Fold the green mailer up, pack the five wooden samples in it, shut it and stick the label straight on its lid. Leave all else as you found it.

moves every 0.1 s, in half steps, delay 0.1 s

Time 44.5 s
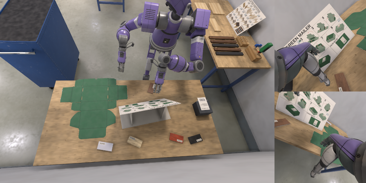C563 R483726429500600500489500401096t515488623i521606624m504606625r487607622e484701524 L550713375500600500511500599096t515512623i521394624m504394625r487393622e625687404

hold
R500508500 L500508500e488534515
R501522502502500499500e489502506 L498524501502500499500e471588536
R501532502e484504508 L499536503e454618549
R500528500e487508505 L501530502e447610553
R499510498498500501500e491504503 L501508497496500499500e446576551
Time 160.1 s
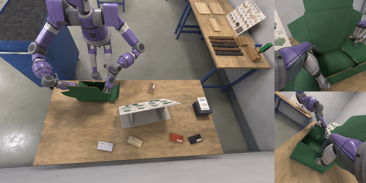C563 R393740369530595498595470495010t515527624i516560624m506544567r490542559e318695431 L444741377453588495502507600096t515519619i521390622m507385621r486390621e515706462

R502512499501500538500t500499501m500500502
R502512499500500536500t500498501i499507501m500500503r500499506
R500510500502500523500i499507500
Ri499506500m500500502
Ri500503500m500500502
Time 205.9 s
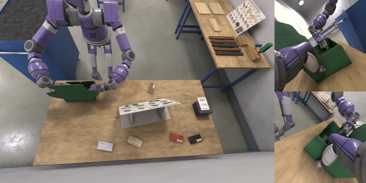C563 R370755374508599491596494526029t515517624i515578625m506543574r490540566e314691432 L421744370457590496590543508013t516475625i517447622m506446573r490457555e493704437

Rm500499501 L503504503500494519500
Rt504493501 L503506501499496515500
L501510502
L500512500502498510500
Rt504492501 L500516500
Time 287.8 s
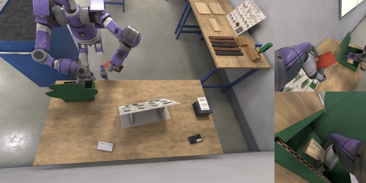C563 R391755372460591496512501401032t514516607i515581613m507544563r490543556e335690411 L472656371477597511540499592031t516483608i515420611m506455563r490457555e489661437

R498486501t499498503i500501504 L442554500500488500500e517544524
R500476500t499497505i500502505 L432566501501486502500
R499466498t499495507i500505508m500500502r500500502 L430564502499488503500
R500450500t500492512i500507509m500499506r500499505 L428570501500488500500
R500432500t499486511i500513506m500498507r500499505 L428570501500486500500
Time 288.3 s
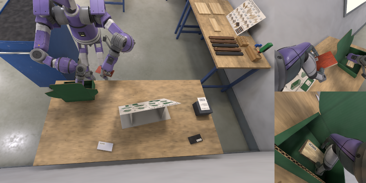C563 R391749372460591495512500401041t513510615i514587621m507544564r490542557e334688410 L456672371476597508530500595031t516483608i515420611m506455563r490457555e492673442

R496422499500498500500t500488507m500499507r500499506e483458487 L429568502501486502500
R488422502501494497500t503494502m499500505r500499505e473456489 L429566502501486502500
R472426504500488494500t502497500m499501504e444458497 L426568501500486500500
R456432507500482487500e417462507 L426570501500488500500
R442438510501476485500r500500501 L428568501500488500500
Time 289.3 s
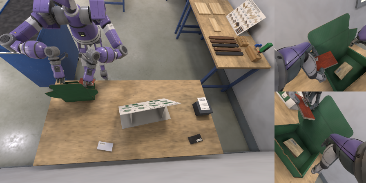C563 R369713376482597484544493411060t515496624i514598626m506544574r490540566e295669419 L417709372474597501505500600031t516483608i515420611m506455563r490457555e477699443

R428446511501468480500 L428570501500486500500
R428446511501468480500 L429566502500486500500
R429446511501470480500 L432564501500486500500
R431448508501470480500 L439558501498488501500
R432450507502472482500 L454546502498492501500
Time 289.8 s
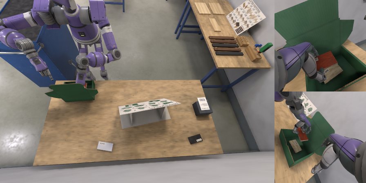C563 R351698379505598482566483427060t515496624i515598626m506544574r490540566e271660445 L397727372474596498491499600031t516483608i515420611m506455563r490457555e463709442

R436452506500474483500 L468530501500494500500
R451462505499480485500 L483514500
R467474503500486489500
R485488501 Lt499491497
hold
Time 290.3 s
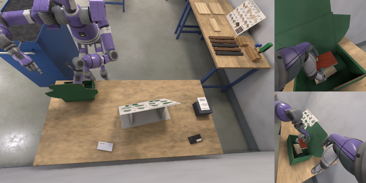C563 R338688381521596484576474441060t515496624i515598626m506544574r490540566e265657460 L391732372474596497488500599031t516483608i515420611m506455563r490457555e456713443

hold
hold
L500512500499500498500
L500526500
L500544500
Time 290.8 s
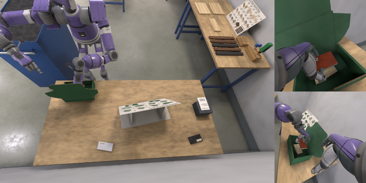C563 R338688381521597484576474441060t515496624i515598626m506544574r490540566e265657460 L391734372475597497488500599031t516483608i515419611m506455563r490457555e456713443

L500556500e504512518
L500560500
L500556500
L498548501
L499538503
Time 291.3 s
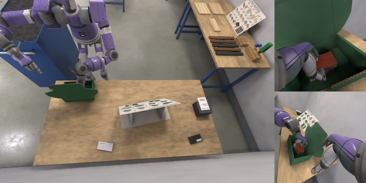C563 R338688381520597484576474441060t515496624i515598626m506544574r490540566e265657460 L391749372475597497488500599031t515483608i515419611m506455563r490457555e456716448

L500526500
L502516499
L500508500
hold
hold
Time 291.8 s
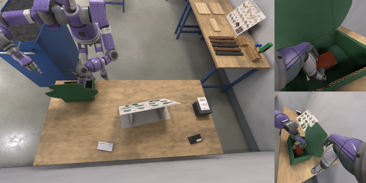C563 R338688381520597484576474441060t515496624i515598626m506544574r490540566e265657460 L391753372474597497488500599031t516483607i515419611m506455563r490457555e456718449

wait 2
L501504502t500496499i501507499
L501502502t500501500i500501500
L500494500i500499502
L500486500t500502501i500499503
L500474500t499502502i500498504
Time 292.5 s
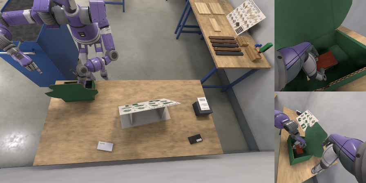C563 R338688381520597484576474441060t515496624i515598626m506544574r490540566e265657460 L391753372475597497488500599033t516484607i515417612m506455563r490457555e456718449

L500466500t499504505i500496506m500501502r500501502
L500448500t499508511i500493511m500501506r500501505e507484483
R497500499 L502430499t500513515i500488509m500502507r500501505e508476476
R491494493500502500500 L509418501t498515511i500489505m500501507r500501505e512474474
R479486484498508501500 L521418505499502498500t500510505i500495501m500500505r500501505
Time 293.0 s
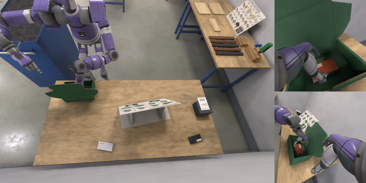C563 R338688381520597484576474440060t515496624i515598626m506544574r490540566e265657460 L391739372474597496488501599051t515496622i515404625m506457569r490458560e457715446

R464474471498516501500 L539416509498502494500t501504501m500499504r500501504
R451464458496520499500 L556422514497502491500t501502500r500501503
R441458449496524499500 L567420516497502491500r500501502
R438456446496526501500 L570424517497502491500
R435452445496528501500 L572422516494502489500
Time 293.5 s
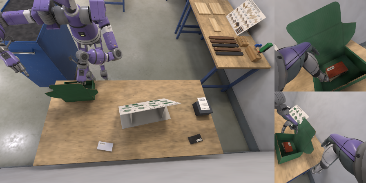C563 R325679370517596478565472429060t515496624i515598626m506544574r490540566e265656460 L405716375480598493489504599060t515504624i515402625m506456574r490460566e465707442

R438454446494528502500 L572424516496502489500e552456498
R439456448494526502500 L574422518497502491500
R444460452496524501500 L574420518497502491500
R460470466496518501500 L572422516497502491500
R475480477496512501500 L572422516496504489500
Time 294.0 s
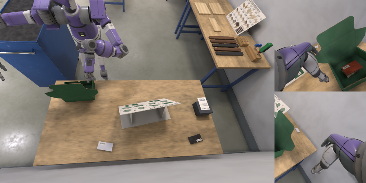C563 R309668357511595472547470417060t515496624i515598626m506544574r490540566e267655455 L425695380489599489492510599060t515504624i515402625m506456574r490460566e479696442

R485490488498506501500 L573422518494504489500e563430515
Re500492500 L573422518494502489500e573412527
L572424516497500491500e560424529
L565430515497502492500e539446524
L549450512498502494500e526468518
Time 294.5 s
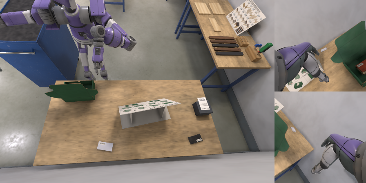C563 R306665355510595470544469416060t515496624i515598626m506544574r490540566e267654454 L445674384498599484495516599060t515504624i515402625m506456574r490460566e494678447

L532468507498500494500e518474515
L516482503e512482510
hold
hold
hold
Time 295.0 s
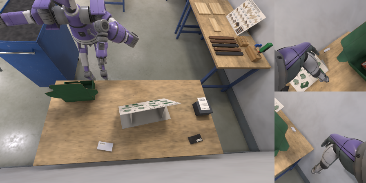C563 R306666354509595470544469415060t515496624i515598626m506544574r490540566e267654454 L451668385501599483496517598060t515504624i515402625m506456574r490460566e499672450

hold
B501501500
B502503500
B504506501
B506508501
B507510501
B508512501
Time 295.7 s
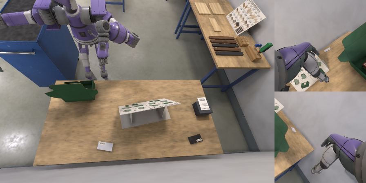C563 R309666353510595470544469416060t515496624i515598626m506544574r490540566e270654452 L454668384501598483496517598060t515504624i515402625m506456574r490460566e501672449

B510515502
B512517502
B513519502
B514521502
B515522503
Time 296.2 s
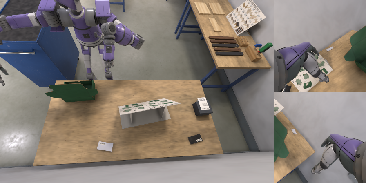C563 R319666348510595470544469416060t515496624i515598626m506544574r490540566e279654447 L464668380501598483495517598060t515504624i515402625m506456574r490460566e511672445

B517524503
B518526503
B520529503
B520530504
B521532504
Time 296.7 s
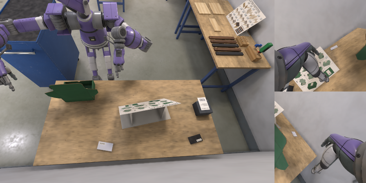C563 R336666340510595470545469416060t515496624i515598626m506544574r490540566e295654438 L480668373501598483494517598060t515504624i515402625m506456574r490460566e526672439

B522533504
B524534504
B525535504
B525536504
B526538504
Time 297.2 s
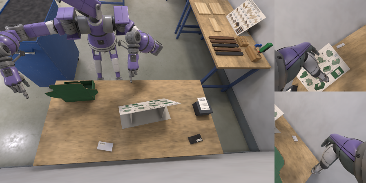C563 R358666329510595471547469417060t515496624i515598626m506544574r490540566e315654427 L501668365502598483493517598060t515504624i515402625m506456574r490460566e547672432

B526538504
B527539504
B527539505
B527539505
B527540505
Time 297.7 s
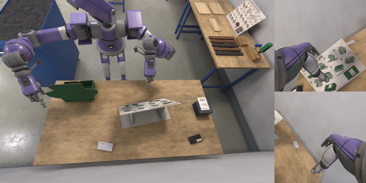C563 R384666317511595471548469418060t515496624i515598626m506544574r490540566e339654414 L527668355502598483491517598060t515504624i515402625m506456574r490460566e571672423

B527540504
B528541504
B528540505
B527540505
B527540504
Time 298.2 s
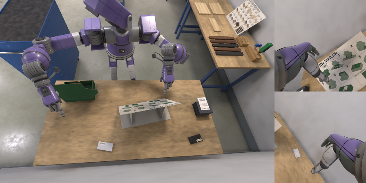C563 R411666305511595471549469419060t515496624i515598626m506544574r490540566e365654401 L553668346502598483489517598060t515504624i515402625m506456574r490460566e596672414

B527540504
B526538505
B526537505
B526537504
B524536504
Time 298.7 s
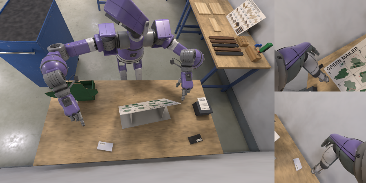C563 R437666294512595471551469420060t515496624i515598626m506544574r490540566e390654389 L579668337502598483488517598060t515504624i515402625m506456574r490460566e621672406

B523535504
B523534504
B522532504
B521530503
B520529503
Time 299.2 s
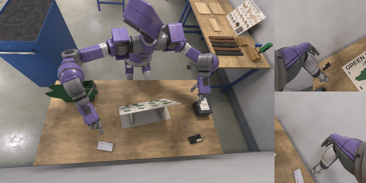C563 R461666285512595471552469420060t515496624i515598626m506544574r490540566e412654379 L602668330503599483486517598060t515504624i515402625m506456574r490460566e642672400

B519528503
B518526503
B516524503
B515522503
B514520502
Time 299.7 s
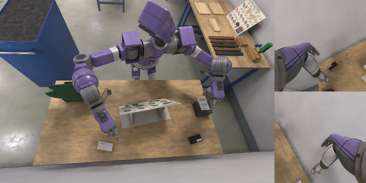C563 R480666277513595472553469421060t515496624i515598626m506544574r490540566e429654372 L620668324503599483485517597060t515504624i515402625m506456574r490460566e660672395

B513518502
B511516502
B509513502
B508511501
B506509501
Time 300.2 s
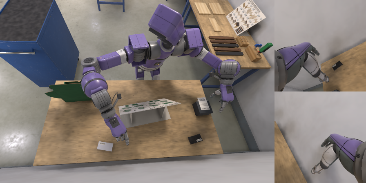C563 R491666273513595472554469421060t515496624i515598626m506544574r490540566e440654367 L632668321503599483484517597060t515504624i515402625m506456574r490460566e671672391

B505507501
B503505501
hold
hold
hold
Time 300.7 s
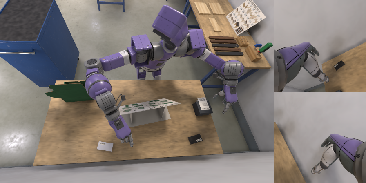C563 R496666271513595472554469422060t515496624i515598626m506544574r490540566e444654365 L636668320503599483484517597060t515504624i515402625m506456574r490460566e675672390

hold
hold
hold
hold
R498502501 L499502498
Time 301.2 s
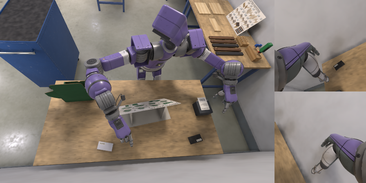C563 R495666272513595472554469422060t515496624i515598626m506544574r490540566e444654365 L635668320503598483484517597060t515504624i515402625m506456574r490460566e674672390

R493514498502504499500 L499514492
R483530495504510499500 L500530481503500501500
R469554492508516499500 L500552466504498501500
R458574490510522498500 L500570453504496501500
R454584489512526498500 L500580447505496502500
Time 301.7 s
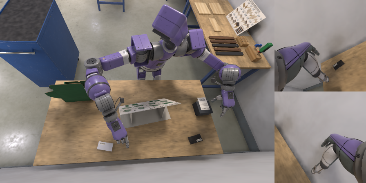C563 R491674271511596475546472416060t515496624i515598626m506544574r490540566e443655367 L635677315503599485483515597060t515504624i515402625m506456574r490460566e673675390

R449592489514528497500 L501590444507498502500
R448592487514528497500 L500590442506498500500
R449592489512526498500 L500590442504496501500
R449590489512526498500 L499588443505496502500
R447592489513528500500 L500590442505498502500
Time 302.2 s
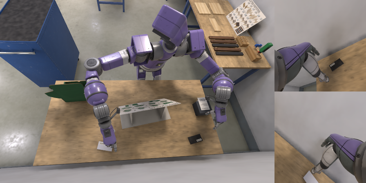C563 R477699268509598484523483404060t515496624i515598626m506544574r490540566e442658369 L635701300502600492480508598060t515504624i515402625m506456574r490460566e667685386

R451590488513528500500 L500588442504498501500
R451592488514528497500 L500590442504496501500e467520474
R448590487512526498500 L499588445504496501500
R449592489512526498500 L500586447504496501500
R461586491510522498500e519518470 L501584455503498501500
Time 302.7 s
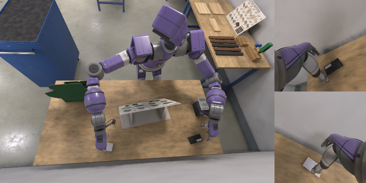C563 R462725265509599495497495400060t515496624i515598626m506544574r490540566e445662365 L635725284501600498477502597060t515504624i515402625m506456574r490460566e658692379

R470582494506516500500 L500582466503498501500
R483574495503510501500 L500576481
R493568498 L499564492
R498550501 L501550497
R498532501 L500534500
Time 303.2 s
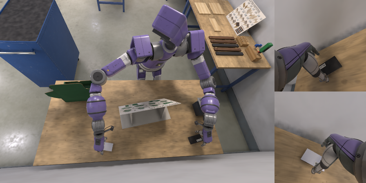C563 R457745264509600499486500401060t515496624i515598626m506544574r490540566e450669358 L635745278500600501476499597060t515504624i515402625m506456574r490460566e649697375

R500516500 L500516500
R500506500
hold
hold
R500518500t500504500i501498500 L499518503500498500500t500497500i500502500
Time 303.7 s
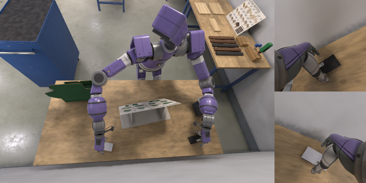C563 R457748264509600498486500401060t515496624i515598626m506544574r490540566e451670357 L635748278500600500476500597060t515504624i515402625m506456574r490460566e648699375

R497536499t500506500i501496500 L499536503500496500500t500495500i500505500
R497536499t500506500i500496500 L498536501t500495500
R498526501t500505499i500496500 L498526501t500495500i500504500
R500518500t500506495i500496500 L498520501t500495497i500504498
R500514500t500506493i500496498 L500514500t500495495i500504497
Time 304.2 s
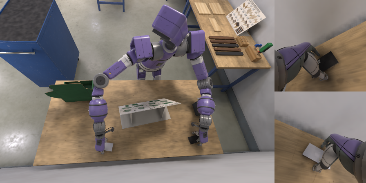C563 R456756264509600498486499401050t515503624i515593626m506544574r490540566e453674355 L635756278500600500474500597051t515498624i515408625m506456574r490460566e646702375

R500520500i500496496 L502518499t500494493i500506493
R501524502t500504493i500493493 L500522500t500496494i500507492
R501524504504500501500t500505491i500492493 L501522502t500494491i501508493
R501522504t501505491i500490493 Lt500493491i500506492
Rt501506494i500490493 Lt501493492i501505493
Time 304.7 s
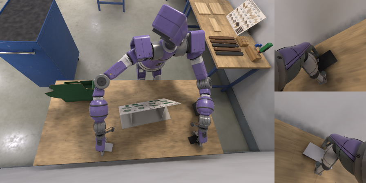C563 R456758263509600496486497401039t516513611i515590616m506544574r490540566e454676355 L635758278500600500474500597038t515490613i515416614m506456574r490460566e645702375

R500512506i501490493 L501508502t501494495i501506494
Rt500505499i501492495 Lt499499500i500503500
Rt499501500i500496501 Lt499496501i500507501m500500498r500500498
R500496500t499505500i500492502m500500498r500500498 L500494500t499493500i501511500m500500497r500500497
R500490500t500509498i501488500m501500497r500500497 L500488500t501490499i502512498m500500497r500500497
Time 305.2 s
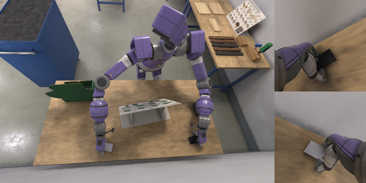C563 R456759264509600498486500401032t516516607i515582610m506544574r490540566e454676354 L635759278500600500474500597033t515486609i515420610m506456573r490460565e645703375

R500482500t501510498i502488498m501500497r500500497 L499480498t501489498m500500497r500500497
R500474500m500500497r500500497 L500474500m500500497r500500497
R500468500t500511497i501489496m500500497r500500497 L500470500m500500497r500500497e512486498
R500466500i501489497m500500497r500500497 L500466500m500500497r500499497e514484497
R500452500m500500497r500500497 L500452500
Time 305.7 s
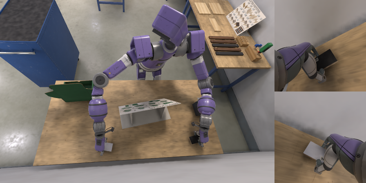C563 R456753264509600498486500401031t516516608i515580611m506544569r490540561e452673356 L635753278500600500474500597032t515485609i516421611m506456568r490460560e647701375

R503432501 L501434504m500500497r500499497
R509420507t501510497m500500497r500501498 L503420514500502500500
R519416512500496500500 L501418527502506499500m500500497r500499498
R528412520500494500500 L504416541500510500500
R537410527502492499500m500501498r500501498 L506416553501514502500
